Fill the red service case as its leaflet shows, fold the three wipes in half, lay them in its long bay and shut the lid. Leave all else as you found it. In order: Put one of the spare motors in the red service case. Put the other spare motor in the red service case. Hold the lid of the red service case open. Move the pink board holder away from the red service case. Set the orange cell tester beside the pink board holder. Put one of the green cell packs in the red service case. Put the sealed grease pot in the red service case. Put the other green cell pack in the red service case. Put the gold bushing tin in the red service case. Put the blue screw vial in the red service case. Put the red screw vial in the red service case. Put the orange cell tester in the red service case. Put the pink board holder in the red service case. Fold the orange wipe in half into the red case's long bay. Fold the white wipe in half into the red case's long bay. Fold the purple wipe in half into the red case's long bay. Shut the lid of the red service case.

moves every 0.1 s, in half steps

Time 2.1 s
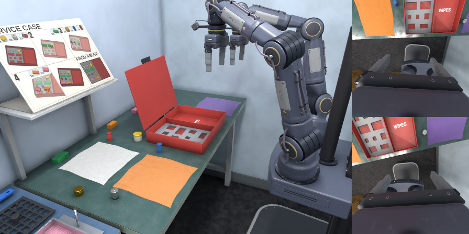C525 R574570566500600500554500584110e648531549 L539560505500600500554500584110e581533447

R502498499 L502498499
L495506491
L483518478500498500500
L467532461
L455542450500496500500
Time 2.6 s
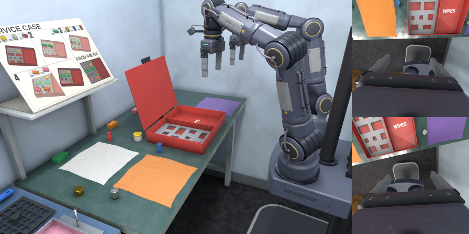C525 R574569566500600500554500584110e647531549 L534565499500600500553500585110e581533444

L452548444
L451550443500496500500
L452548444501496502500
L450548444
L450548444500496500500
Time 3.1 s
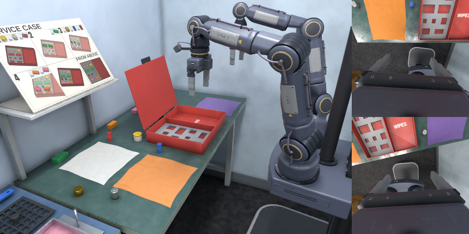C525 R574569566500600500554500584110e647531549 L520579485500600500550500586110e581534437

L450550444
L451548445498496501500
L452546444499496503500
L452548444501496502500
L451550443
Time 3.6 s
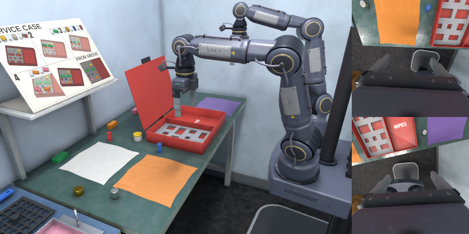C525 R574569566500600500554500584110e647531549 L506592470500600500547500588110e578535436

L451548445500496500500
L451546445
L451548445498496501500
L451548445
L453546446501496502500
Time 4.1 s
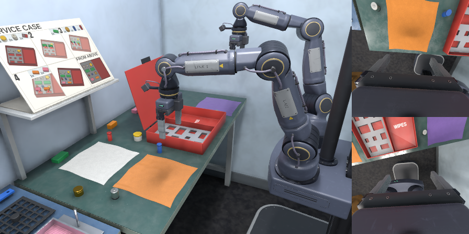C525 R574569566500600500554500584110e647531549 L493605455501600500545500589110e570539438

L458542450501496502500
L467532461
L476522474
L487512485
hold
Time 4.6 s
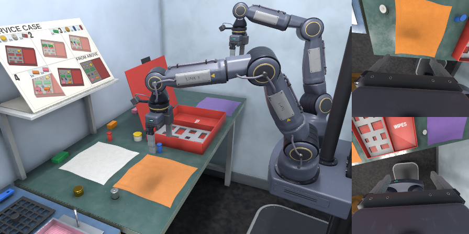C525 R574569565500600500554500584110e647531549 L486612447500600500543500590110e563542438

hold
L503496501500498500500
hold
E500503
E497521
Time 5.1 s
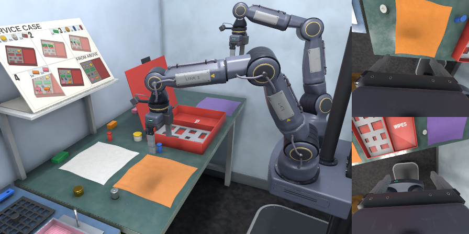C525 R574569565500600500554500584110e647531549 L485612447500600500543500591110e563543438

E493548
E489572
E488579
E491563
hold
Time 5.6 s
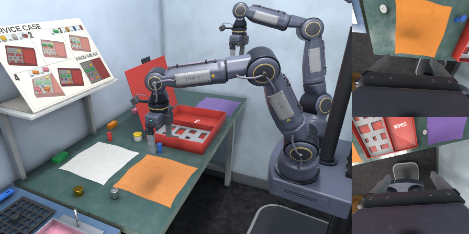C525 R574569565500600500554500584110e647531549 L486612447500600500543500591110e563543438

hold
hold
hold
hold
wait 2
B504501501
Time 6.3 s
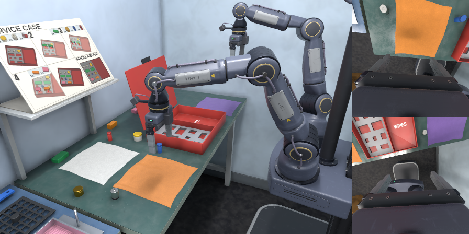C525 R574569565500600500554500584110e647531549 L486612447500600500542500591110e563543438

B514502505
B528504509
B541506513
B551508516
B558509519
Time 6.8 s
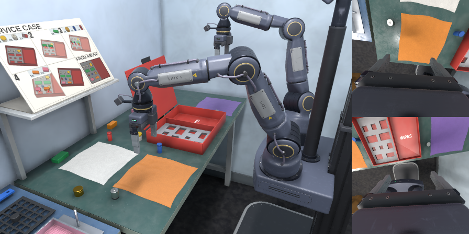C525 R552569570500600500551500586110e630531555 L470612448500600500539500592110e549543442

B562510520
B561510520
B556509518
B550508516
L506496499 B541507513
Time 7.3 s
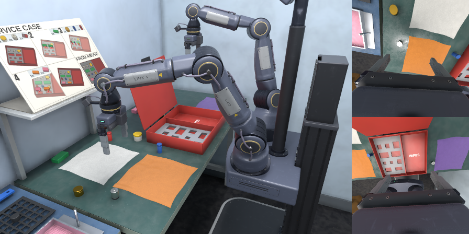C525 R519570575500600500545500589110e597531566 L444612448500600500532500595110e524542447

B527504509
B513502504
hold
hold
hold
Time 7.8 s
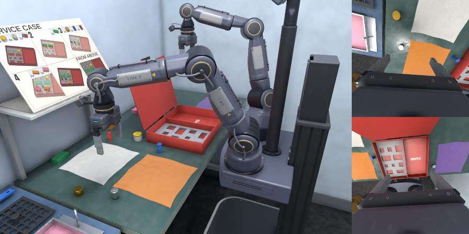C525 R514569575500600500544500590110e589531568 L441612447500600500531500595110e519542448

hold
hold
hold
hold
R515514508500498500496 L504504498500502500497
R529532519500498500490 L504512494500506500491
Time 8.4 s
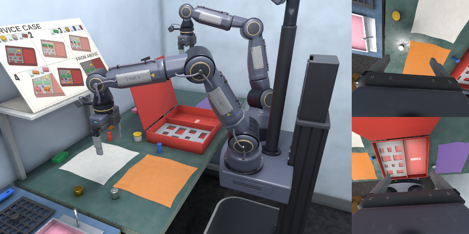C525 R514570576500600500543500590110e590531568 L440613447500600500532500595110e518543448

R543548530500496500500 L505520491500508500500
R550556534500496500492 L504522489500510500485
R550562536500496500500 L504524489500512500500
R554564538500496500493 L503524488501512502495
R553562537500494500500 L504524489500510500500
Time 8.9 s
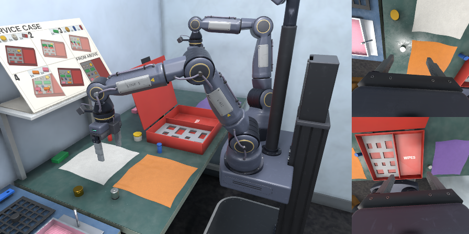C525 R526586585500600500540500592087e604531575 L441619445500600501541499591090e517543446

R553560537501494502494 L503524488498510501494
R552560535500496500500 L503526488498510501500
R555562536500496500493 L505526487501512502495
R552562535500494500500 L504524489500512500500
R553562537500494500494 L503524488500510500494
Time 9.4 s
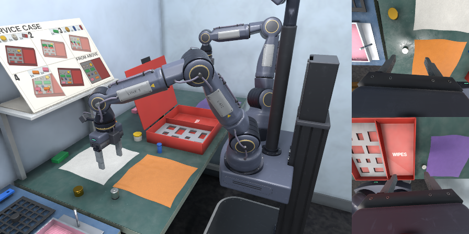C525 R540603594500600500535500594074e616533580 L441626441500600500550500587079e516544445

R550560536500496500500 L503524488500510500500
R552562535500496500494 L505524487500510500494
R552564535500494500500 L505524487500512500500
R547564533500494500496 L503524488501512502495
R538570528 L503526488501510502500
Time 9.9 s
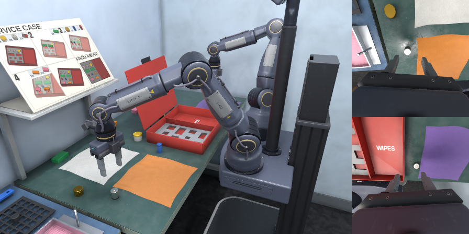C525 R553620603500600499531500595058e623535581 L442633438500600500558500581062e514546444

R531574523501496502500 L503526488500510500495
R524572517501496502500 L504522489500510500500
R518566514502496499497 L504520489498510501500
R511550508502496499500 L503514492
R507536505 L502510495500504500500
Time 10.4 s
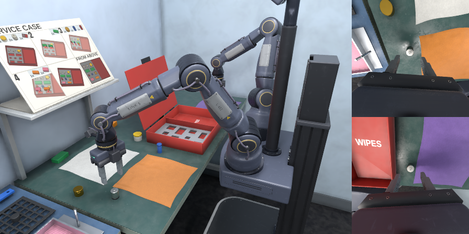C525 R558637608500600500527500596055e615533580 L442639435500600500564500577057e513547443

R504518505
L502500499500502500497
L500498500500500500497
hold
hold
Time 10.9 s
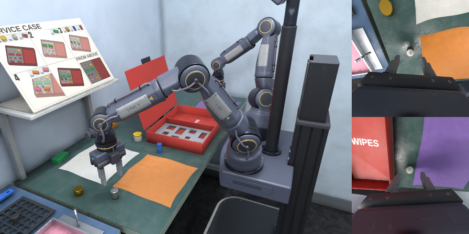C525 R558640608500600500527500596055e614533580 L442640435500600500565500576057e512548442

L503498501501500502497
hold
L502498499500500500500
L502498499
hold
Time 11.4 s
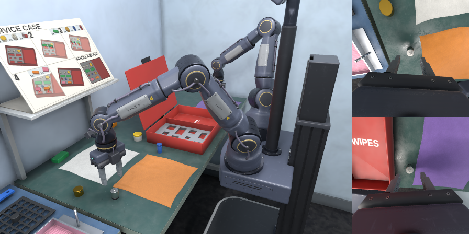C525 R558640608500600500527500596055e614533580 L442640435500600500565500576054e513548442

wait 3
R504500500 L504496500
hold
hold
R502498499
hold
R502500499500500500497 L502500499
R502512499 L502512499
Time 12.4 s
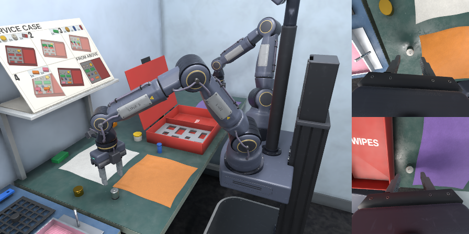C525 R558640608500600500527500596055e614533580 L442640435500600500565500576054e513548442

R502528499500500500494 L500526500500500500495
R500540500 L501542502
R499548498 L500550500500500500492
R501548497e439500498 L502550499
R501542497500500500496 L500542500500500500492
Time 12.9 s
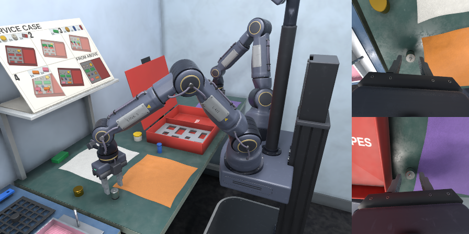C525 R558651608500600500527500596045e602533580 L442651435501600500565500576045e509551442

R500532500 L503532501
R502522499 L503522501
R502510499 L503510501
hold
hold
R503500501498500501497 L502498499499500503497
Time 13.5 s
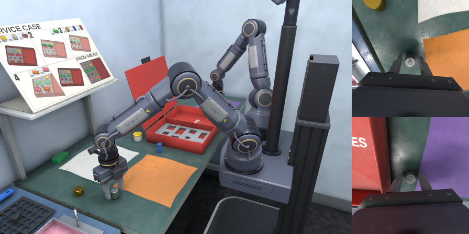C525 R558655608500600500527500596045e596533581 L442656435501600500565500576045e506553442

hold
L502498499500500500500
R502498499500500500497
hold
R502500499500500500497 L503498501500500500497
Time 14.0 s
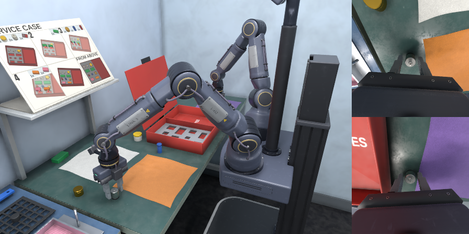C525 R558655608500600500527500596039e596533581 L442656435500600500565500576042e506553442

hold
R502500499501500502497 L502498499500500500497
hold
R503498501500500500497 L502498499500500500497
R501498502 L501498502
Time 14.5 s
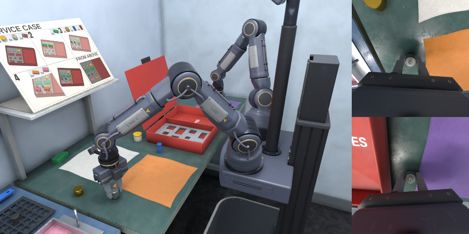C525 R558655608500600500527500596030e596533581 L442656435500600500565500576033e506553442

R501500502500500500497 L501498502500500500497
R502500499
R502500499500500500497 L502498499501500502497
hold
R502500499500500500497 L502498499500500500497
